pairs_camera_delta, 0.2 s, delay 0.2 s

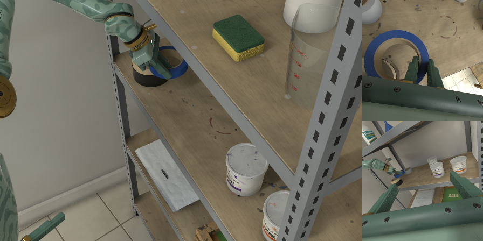R -181 219 912, 65 -53 54, 74 61 -29, 110. L -38 -137 1398, 57 56 60, -5 75 -66, 19. Camera 2036, -1 -65 -76

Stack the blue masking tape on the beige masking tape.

R: position x=+0 y=+0 z=+0 rotation rx=+0.0 ry=+0.1 rz=+0.0 | L: position x=-47 y=-36 z=+42 rotation rx=+0.4 ry=-2.6 rz=-2.9 grip=-19
